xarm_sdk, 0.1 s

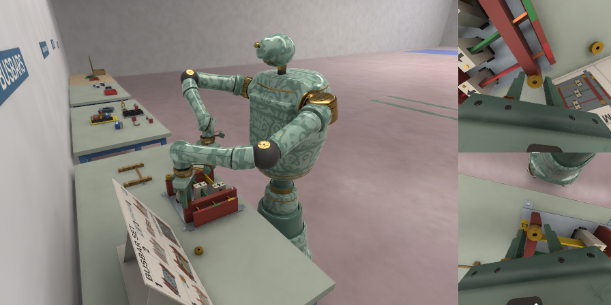R 360 -121 952, 0 0 -100, -44 90 0, 38. L 556 99 952, 0 0 -100, 63 77 0, 39. Base. Camera 785 874 1532, -43 -79 -43, -88 48 -2
right.set_servo_cartesian([359.6, -121.5, 951.7, 179.9, 0.1, -153.6])
right.set_gripper_position(297)
left.set_servo_cartesian([556.1, 98.8, 951.5, -179.9, 0.0, 140.6])
left.set_gripper_position(300)
base.move(0.0, 0.0, 0.0)

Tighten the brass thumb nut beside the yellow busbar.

right.set_servo_cartesian([360.2, -121.5, 952.2, 179.9, 0.1, -153.6])
right.set_gripper_position(166)
left.set_servo_cartesian([555.7, 98.0, 952.0, -179.9, 0.0, 140.6])
left.set_gripper_position(168)
